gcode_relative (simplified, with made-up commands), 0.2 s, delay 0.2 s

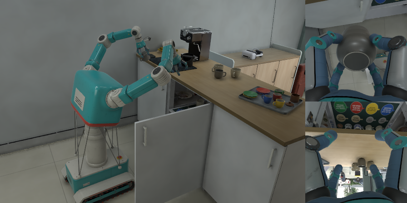R 559 -271 1009, 49 0 -87, 62 71 35, 84, tips 0 -49 123, 49 0 123, 0 49 123, -49 0 123. L 562 221 998, 37 -5 -93, 48 -84 24, 60, tips 0 38 123, 37 0 123, 0 -36 123, -37 0 123. Base. Camera -584 -1687 1618, 49 76 -43, 84 -53 3

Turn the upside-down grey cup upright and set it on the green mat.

T1 G91 G1 X0.6 Y-0.6 Z-0.7 A0.0 B0.0 C0.0 S84.9
T2 G91 G1 X0.9 Y-0.6 Z-0.5 A0.0 B0.0 C0.0 S45.3
T2 M100 (index) 0.0 1.0 -0.4
T2 M100 (ring) 0.0 1.0 -0.3
M100 (base) -1.0 -1.2 1.1
